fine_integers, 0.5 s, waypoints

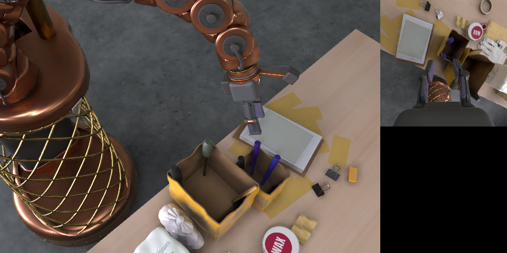R 633 353 221, 41 5 -91, 52 -83 18, 42. Camera 848 -45 889, -39 35 -85, 67 74 0
63333,35292,22070,28741,8765,6321,4193

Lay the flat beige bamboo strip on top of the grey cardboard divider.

69472,27151,21407,31081,1312,4547,4195
